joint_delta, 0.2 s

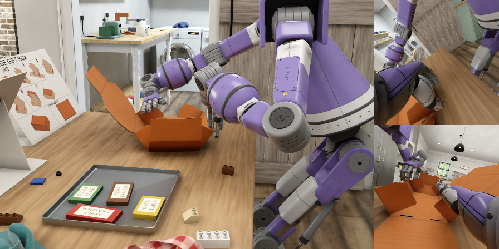R joints 85 28 -77 42 142 -85 -89, 491 -98 807, -39 46 -80, 6 88 48, 30, tips 56 104 74, 27 143 97, 4 153 102, -17 146 96. L joints 23 49 -18 141 74 -76 -40, 265 103 852, -1 -9 -100, 0 100 -9, 46, tips 15 -16 124, 21 -77 126, 4 -78 126, -12 -78 122. Torso joints 416. Base. Camera 164 1384 1248, 15 -95 -29, -99 -16 1

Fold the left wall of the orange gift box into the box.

R497475487454481437480499t501500500i500499501m500500500r499499501 L493480470481462512489501t500500500i500500500m500500500r500500500 B500500500
